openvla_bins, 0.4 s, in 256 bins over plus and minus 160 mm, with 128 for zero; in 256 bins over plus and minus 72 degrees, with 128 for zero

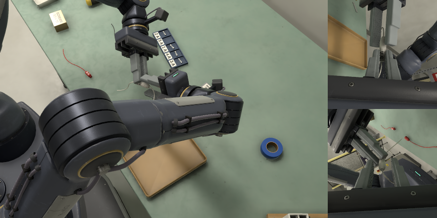R -38 -56 774, -69 -28 67, 20 81 55, 30. L -59 -74 795, 10 96 -28, -66 -14 -74, 9. Camera 1691, -4 -50 -87

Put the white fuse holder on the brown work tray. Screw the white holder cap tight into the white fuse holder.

144 138 111 137 133 118 70 128 128 128 128 128 128 0
